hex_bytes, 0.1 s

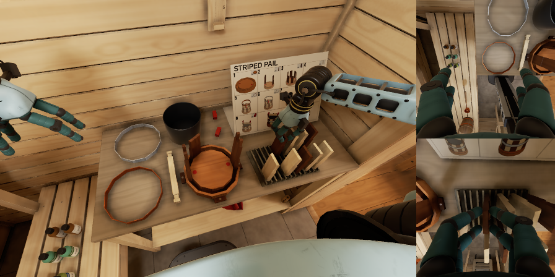R 270 504 378, 0 100 0, 97 0 26, 10, tips 19 -13 131, 19 14 131, -19 14 131, -19 -14 131. L -355 309 225, 0 100 0, 96 0 26, 112, tips 19 66 131, 19 -66 131, -19 -66 131, -19 66 131. Base. Head -15 54. Camera 1462, 0 81 58, 100 0 0

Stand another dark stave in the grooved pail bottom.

8028017F0800800800F88800800800800800800800800800800816800800800800800800800000800800800800800800800800800800800800800800800800800
